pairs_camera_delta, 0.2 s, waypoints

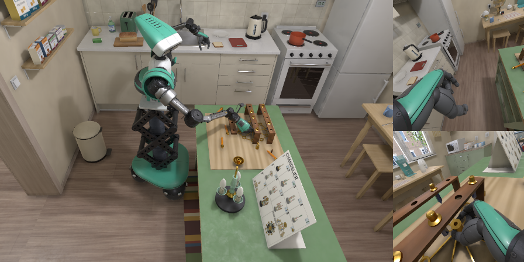R 408 -17 1877, 68 29 68, 38 65 -66, 13, tips 14 27 124, 15 66 125, 7 44 68, -9 40 61, -21 39 55. L 64 -658 2043, 9 87 49, -87 31 -39, 32, tips 15 -14 124, 15 -80 125, 7 -44 74, -10 -40 66, -21 -39 59. Base. Camera 1278, 4 -73 -68

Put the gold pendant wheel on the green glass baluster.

R: position x=-1 y=-7 z=-9 rotation rx=+0.0 ry=+0.1 rz=-0.1 grip=-12 thumb thumb_x=+3 thumb_y=+20 thumb_z=-6 index index_x=+3 index_y=-21 index_z=-7 middle middle_x=+0 middle_y=+0 middle_z=-3 ring ring_x=-1 ring_y=+0 ring_z=-3 little little_x=+0 little_y=+0 little_z=-1 | L: position x=-1 y=+0 z=+0 grip=+1 thumb thumb_x=+0 thumb_y=+0 thumb_z=+0 middle middle_x=+0 middle_y=+0 middle_z=+0 ring ring_x=+0 ring_y=+0 ring_z=+0 little little_x=+0 little_y=+0 little_z=+0 | base forward=+0 left=+0 turn_left=+0.0
